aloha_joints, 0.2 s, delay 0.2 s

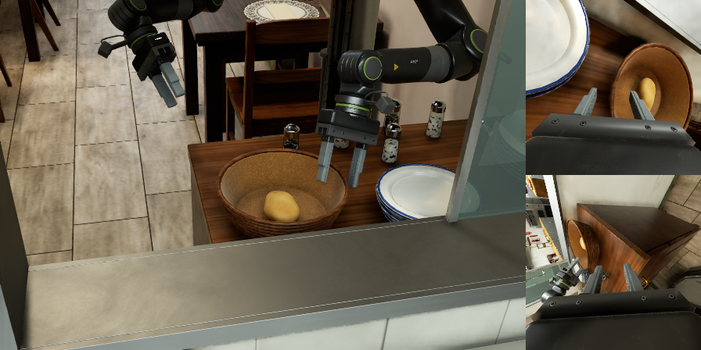R joints 49 -16 54 41 -82 22, 605 163 119, -2 77 -64, 1 -64 -77, 39. L joints 0 51 103 30 -74 -93, 488 533 65, 46 28 -84, 87 -31 37, 60. Torso joints 880. Camera 1257 1207 750, -54 -63 -56, -77 64 3
[0.007, 0.898, 1.804, 0.526, -1.297, -1.621, 0.54, 0.864, -0.279, 0.939, 0.708, -1.434, 0.388, 0.35, 0.880]

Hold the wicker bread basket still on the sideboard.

[0.006, 0.897, 1.801, 0.524, -1.293, -1.623, 0.19, 0.864, -0.279, 0.938, 0.708, -1.434, 0.388, 0.35, 0.880]
